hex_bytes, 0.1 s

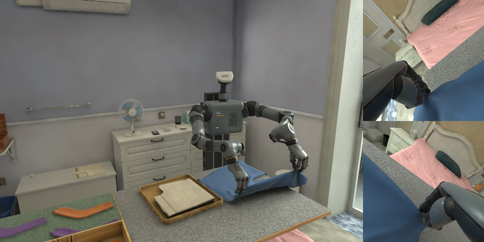R 280 619 1117, 0 100 0, 34 0 -94, 0, tips 14 41 123, 24 50 125, 6 52 125, -13 48 121. L 599 568 1221, 0 100 0, -39 0 92, 0, tips 14 -41 123, 24 -49 124, 6 -51 126, -13 -48 121. Base. Camera 1541, -1 22 97, 100 3 0

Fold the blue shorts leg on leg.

7FA7CA7B5800800800FFF80080080080080080080080080080080080080686278B800800800FFF800800800800800800800800800800800800800800800
